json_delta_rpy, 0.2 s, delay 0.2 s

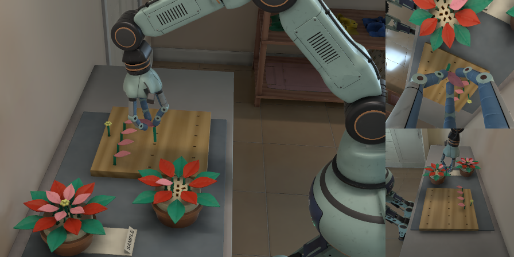R 490 -62 207, -16 1 -99, 98 -12 -16, 21, tips 0 -13 146, 18 11 146, -18 11 146. Base. Camera 318 1021 976, 5 -81 -59, -100 -7 2

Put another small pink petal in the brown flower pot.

{"arm": {"position": {"x": -14.1, "y": 29.2, "z": 0.8}, "rotation": {"roll": 0.5, "pitch": -0.1, "yaw": 18.1}, "grip": 0.04}}
